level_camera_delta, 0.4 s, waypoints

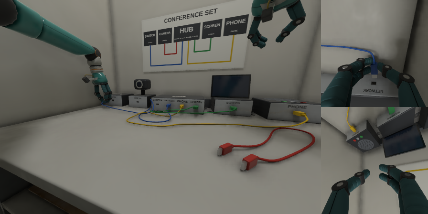R 349 -139 375, 58 63 53, -67 0 74, 20, tips 0 -19 145, 12 18 147, -12 18 147. L -312 89 589, 10 99 7, -91 7 41, 8, tips 0 13 144, 12 -11 146, -12 -13 146. Base. Head 38 12. Camera 982, 0 21 98, 100 0 0

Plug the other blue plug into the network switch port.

R500500500500500500501t500500500i500500500m500500500 L510502517503500501492t500483492i500513495m500513495 B500500500
